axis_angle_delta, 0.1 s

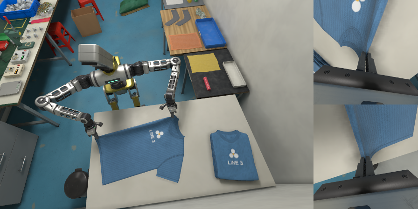R 439 -235 863, 40 -1 -92, 92 0 40, 4. L 437 391 862, 40 0 -92, -92 -1 -40, 4. Base. Camera 894 181 1981, -47 9 -88, 27 96 -4

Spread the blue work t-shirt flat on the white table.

right position: -2.1 -0.1 -1.3; rotation: 0.90 0.43 0.00 0.5; gripper: 0.0
left position: -2.1 0.0 -1.3; rotation: 0.35 0.93 -0.07 0.7; gripper: 0.6
base: 0.0 0.0 0.0
